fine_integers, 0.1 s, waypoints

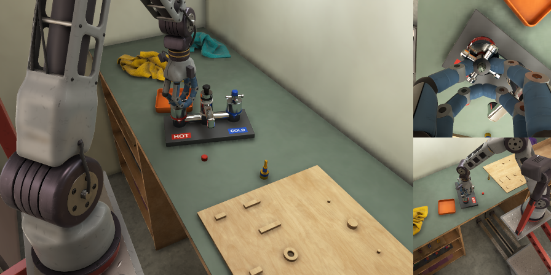R 665 333 113, -1 0 -100, 94 34 -1, 14, tips 18 -15 145, 18 15 145, -18 5 142, -18 -4 141. Base. Camera 347 -484 690, 34 69 -64, 90 -44 -1
66537,33344,11271,-18081,-25654,128,1397,1767,-1506,14542,1842,1491,14501,-1842,510,14153,-1842,-364,14125,0,0,0

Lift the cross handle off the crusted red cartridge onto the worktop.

66604,33258,11807,-18056,-25649,65,0,1784,2566,11660,1842,-3686,10112,-1842,-3660,10376,-1842,3714,10347,-9,16,-2
